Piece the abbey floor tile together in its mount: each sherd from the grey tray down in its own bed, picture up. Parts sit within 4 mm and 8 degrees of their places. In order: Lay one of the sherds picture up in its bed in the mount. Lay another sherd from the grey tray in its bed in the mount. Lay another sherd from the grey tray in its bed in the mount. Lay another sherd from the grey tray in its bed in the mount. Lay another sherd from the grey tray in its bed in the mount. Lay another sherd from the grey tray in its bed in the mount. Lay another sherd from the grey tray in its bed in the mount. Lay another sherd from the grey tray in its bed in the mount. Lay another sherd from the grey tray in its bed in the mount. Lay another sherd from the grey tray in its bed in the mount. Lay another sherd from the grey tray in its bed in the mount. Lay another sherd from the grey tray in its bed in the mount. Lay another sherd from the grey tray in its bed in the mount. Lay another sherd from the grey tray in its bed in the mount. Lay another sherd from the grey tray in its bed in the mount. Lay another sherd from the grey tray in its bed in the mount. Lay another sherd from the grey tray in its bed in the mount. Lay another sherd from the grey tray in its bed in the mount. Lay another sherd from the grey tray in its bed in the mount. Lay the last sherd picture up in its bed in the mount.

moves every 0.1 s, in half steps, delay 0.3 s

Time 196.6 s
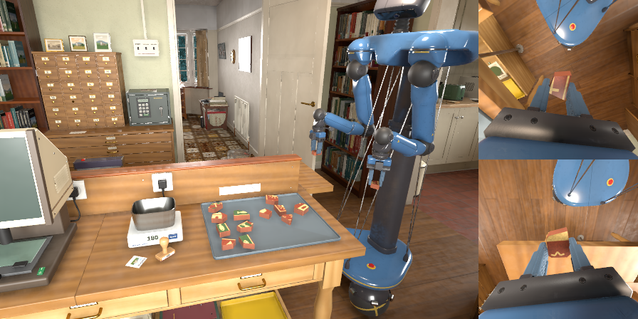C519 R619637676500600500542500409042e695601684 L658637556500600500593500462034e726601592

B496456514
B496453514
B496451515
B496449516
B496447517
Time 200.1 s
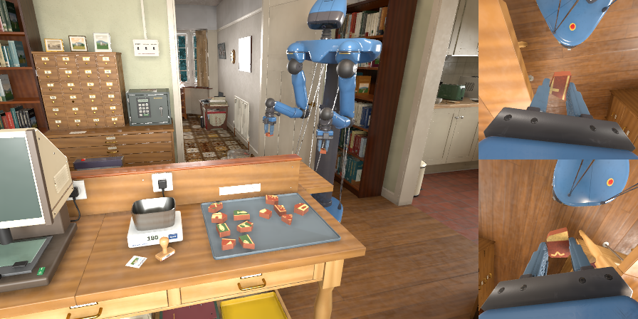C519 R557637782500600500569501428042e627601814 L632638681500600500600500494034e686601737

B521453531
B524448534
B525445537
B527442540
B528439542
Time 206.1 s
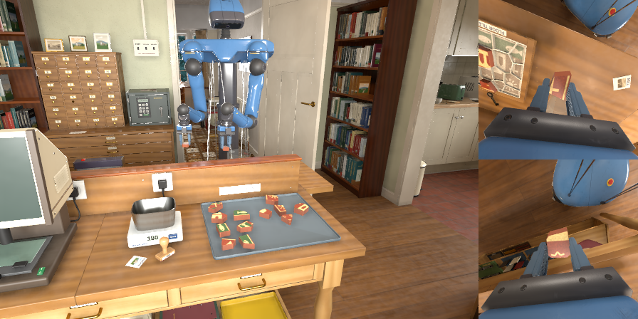C519 R411637713500600500600500507042e431601787 L475628660494599489594509534034e516601729

L430534436512508493500
L444548449509504495500
L461558462
L479554479
L495540491
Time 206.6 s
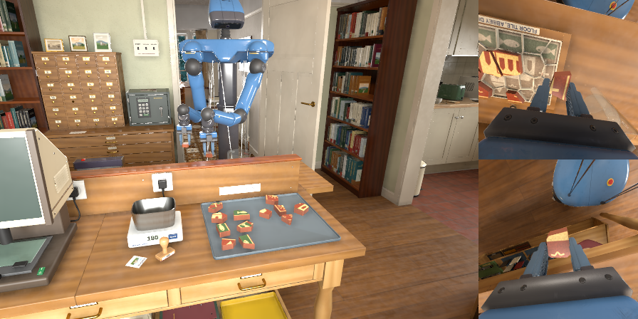C519 R411637713500600500600500507042e431601787 L455633643500600500597500523034e501589710

L501524497
L503514501
hold
hold
hold
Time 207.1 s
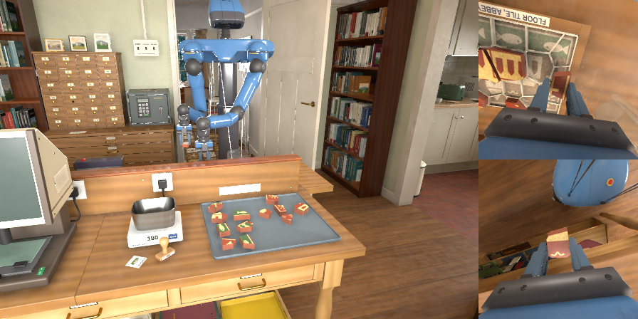C519 R411637713500600500600500507042e431601787 L451644639500600500597500523034e497583705

hold
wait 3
L499508498
L499516498500502500500
L500520500
L500522500
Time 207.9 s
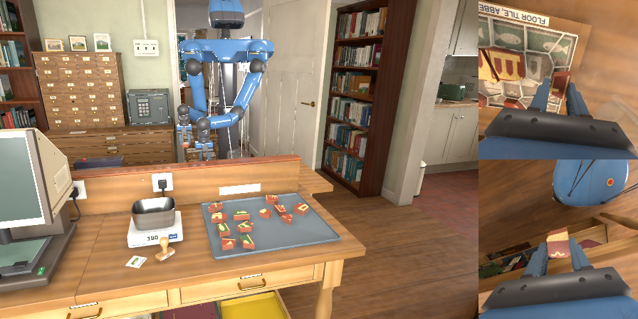C519 R411637713500600500600500507042e431601787 L451645639500600500597500523034e497583705

L500520500
L500518500
L501512502
L501508502
hold
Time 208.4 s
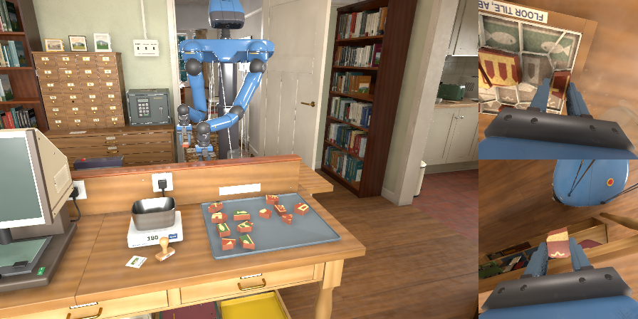C519 R411637713500600500600500507042e431601787 L451650639500600500597500522034e497582704

hold
L500502500500500500510
L500502500500500500508
hold
hold
R501498497 L500498500
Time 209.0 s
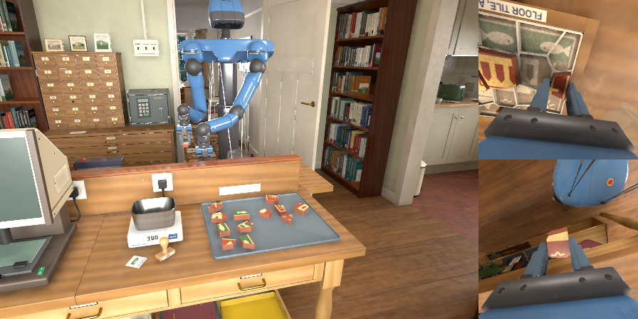C519 R411637713500600500600500507042e431601787 L451652639500600500597500522034e496582704

R501498490498500501500 L500488500
R505500476496500500500 L501474502
R511500441494496501500 L508448509
R515500409496494500500 L520426519
R519500391497492499500 L543424536
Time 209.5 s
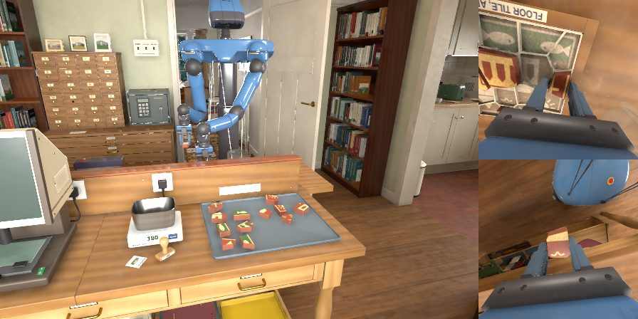C519 R412637711500600499600500507042e430602786 L451649639500600500597500522042e497583704

R522502384497490499500 L567438554498500501500
R525500381498488501500 L584458568495500503500
R526500378498488501500 L594476574490500506500
R524500374502488499500 L599490578490500506500
R522500375504486500500 L601502579491500505500
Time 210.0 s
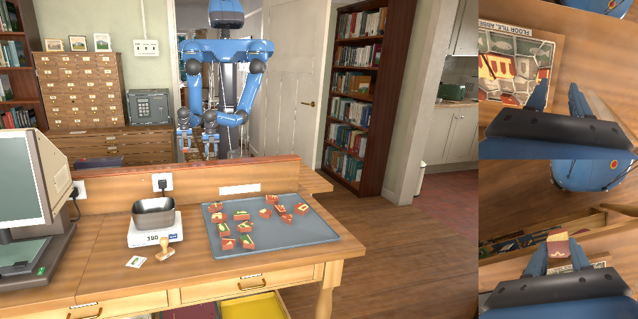C519 R416638685500600496599501515042e425606765 L462633648499600498597501522042e504591713

R523500373504486500500 L601510579496508500500
R523500373502488499500 L601512579498520497500
R522502375500488500500 L602514576499536494500
R522504380500488500500 L603516578500548491500
R519512395 L602516580501552490500
